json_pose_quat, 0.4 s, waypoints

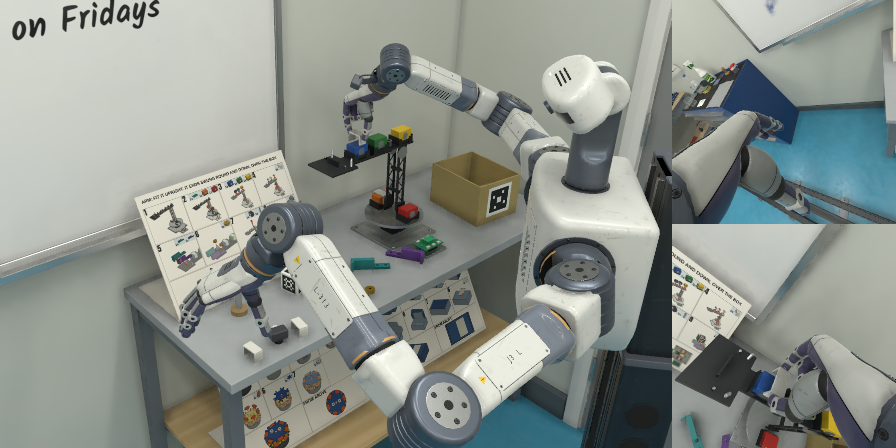R 513 -510 336, 0 0 -100, 77 -64 0, 22, tips 15 22 124, 15 73 125, 6 45 63, -10 42 56, -22 41 51. L 599 309 332, 0 0 -100, -100 0 0, 96, tips 15 12 123, 21 -106 124, 4 -106 125, -13 -107 122, -28 -104 102. Base. Camera 287 1218 1039, 14 -86 -48, -99 -16 1
{"right": {"position": [0.513, -0.510, 0.336], "rotation": [0.000, -0.905, -0.425, 0.001], "gripper": 0.022, "thumb": [0.015, 0.022, 0.124], "index": [0.015, 0.073, 0.125], "middle": [0.006, 0.045, 0.063], "ring": [-0.010, 0.042, 0.056], "little": [-0.022, 0.041, 0.051]}, "left": {"position": [0.599, 0.309, 0.332], "rotation": [0.000, 0.707, -0.707, 0.000], "gripper": 0.096, "thumb": [0.015, 0.012, 0.123], "index": [0.021, -0.106, 0.124], "middle": [0.004, -0.106, 0.125], "ring": [-0.013, -0.107, 0.122], "little": [-0.028, -0.104, 0.102]}, "base": [0.000, 0.000, 0.000]}

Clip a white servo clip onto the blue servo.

{"right": {"position": [0.513, -0.510, 0.325], "gripper": 0.007, "thumb": [0.015, 0.032, 0.122], "index": [0.016, 0.062, 0.123], "middle": [0.006, 0.044, 0.063], "ring": [-0.010, 0.043, 0.056], "little": [-0.021, 0.041, 0.052]}}
